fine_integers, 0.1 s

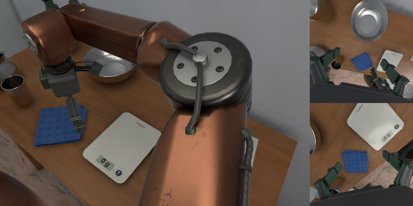R 455 246 145, 6 7 -100, -56 -83 -9, 138. L 612 411 267, 0 0 -100, 0 -100 0, 138. Camera 236 -173 664, 54 37 -75, 58 -81 3
45465,24613,14468,-29224,8916,-609,13800,61193,41148,26733,31411,-3,-19,13800

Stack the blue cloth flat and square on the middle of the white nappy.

43474,29674,11023,-28533,10230,-782,13800,61187,41147,26742,31403,-4,-10,13800
